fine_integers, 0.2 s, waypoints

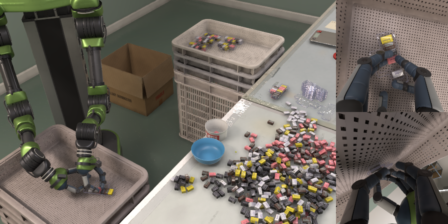R 671 140 725, -21 84 -50, -88 5 47, 16, tips 0 -17 146, 12 16 147, -12 16 147. L 711 193 719, 31 29 -90, 75 -66 4, 9, tips 0 15 146, 12 -6 145, -12 -17 147. Camera 1771 403 1880, -79 7 -61, 14 99 -6
67076,13958,72534,-14265,19770,13113,1622,0,-1705,14571,1151,1626,14683,-1152,1627,14683,71058,19318,71936,-26713,-12133,-6257,918,0,1501,14571,1151,-557,14540,-1151,-1698,14730

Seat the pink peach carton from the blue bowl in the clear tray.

66994,13946,72243,-14266,19838,13131,1993,0,-2035,14715,1151,1572,14611,-1151,1572,14611,70941,19420,72160,-26971,-12542,-7251,1671,0,1901,14571,1151,-1056,14540,-1151,-2198,14729
